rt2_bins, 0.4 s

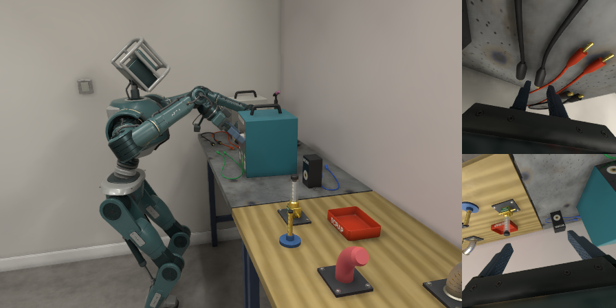R 492 -319 1153, 70 11 -70, -16 99 0, 110. L 489 489 933, -32 46 -83, -83 -56 1, 33. Base. Camera 502 -1585 1487, -3 95 -30, 100 2 -3

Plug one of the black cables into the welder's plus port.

0 128 128 128 128 128 128 0 125 134 106 132 130 132 179 128 128 128
